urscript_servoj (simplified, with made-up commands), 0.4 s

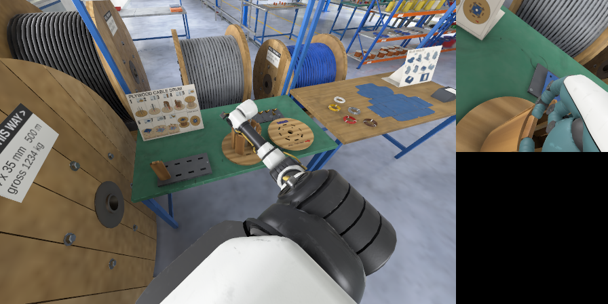R joints 16 37 85 22 -69 26, 509 -503 956, 0 3 -100, 89 -46 -1, 15, tips 18 26 107, 19 66 108, 6 45 63, -11 43 56, -22 42 51. Torso joints 450. Base. Head -41 51. Camera 49 -56 1546, 47 -41 -78, -66 -76 0
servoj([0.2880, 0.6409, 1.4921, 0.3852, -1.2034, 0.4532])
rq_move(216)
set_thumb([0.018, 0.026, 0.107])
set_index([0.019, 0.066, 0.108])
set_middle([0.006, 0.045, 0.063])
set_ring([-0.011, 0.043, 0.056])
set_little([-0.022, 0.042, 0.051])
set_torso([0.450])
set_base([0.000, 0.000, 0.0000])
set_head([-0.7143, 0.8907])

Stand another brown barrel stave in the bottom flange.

servoj([0.2826, 0.6475, 1.4893, 0.3921, -1.1959, 0.4529])
rq_move(255)
set_thumb([0.020, 0.042, 0.100])
set_index([0.020, 0.051, 0.101])
set_middle([0.007, 0.045, 0.063])
set_ring([-0.011, 0.043, 0.055])
set_base([0.000, 0.000, -0.0001])
